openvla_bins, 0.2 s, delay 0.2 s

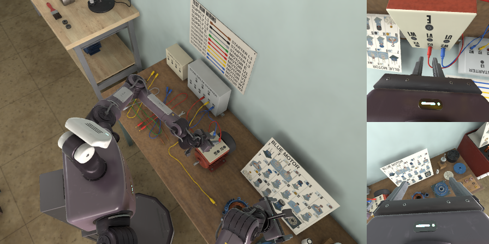R 328 325 937, 66 20 72, 26 84 -47, 110. L 161 92 1431, 68 2 73, -49 -72 48, 23. Base. Camera 1520, 0 -49 -87

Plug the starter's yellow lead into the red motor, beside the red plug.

128 128 128 128 128 128 255 127 133 112 79 118 105 54 128 128 128
